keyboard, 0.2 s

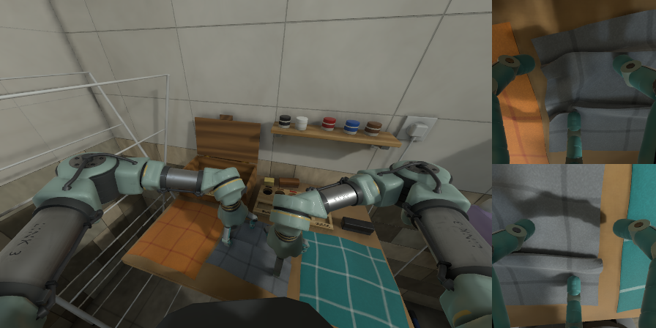R 110 508 270, 7 99 15, 60 8 -80, 90, tips 0 -54 146, 47 27 147, -44 25 146. L -34 508 359, 7 99 15, 99 -8 11, 90, tips 0 54 147, 47 -27 147, -44 -25 146. Base. Head -3 33. Camera 532, 0 55 83, 100 0 0

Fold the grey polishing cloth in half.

R> a1 f1 s3 middle -1 1 1 L> a1 f1 s3 z2 middle -1 -1 0
